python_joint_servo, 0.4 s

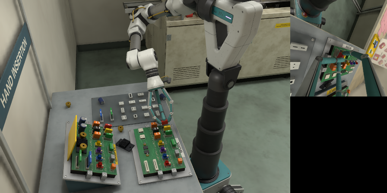R joints 32 61 -69 126 -110 46 166, 285 -14 63, 5 63 -77, 36 71 60, 27, tips 0 17 188, 18 10 201, -19 11 201. Torso joints 484. Base. Camera 757 748 892, -35 -71 -61, -89 45 -1
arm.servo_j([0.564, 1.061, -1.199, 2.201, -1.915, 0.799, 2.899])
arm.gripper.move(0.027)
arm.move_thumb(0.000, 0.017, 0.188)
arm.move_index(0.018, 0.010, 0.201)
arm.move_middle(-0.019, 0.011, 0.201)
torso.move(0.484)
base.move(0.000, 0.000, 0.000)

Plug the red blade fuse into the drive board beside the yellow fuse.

arm.servo_j([0.466, 1.051, -1.134, 2.314, -2.225, 0.839, 3.031])
arm.gripper.move(0.013)
arm.move_index(0.005, 0.009, 0.197)
arm.move_middle(-0.005, 0.010, 0.198)
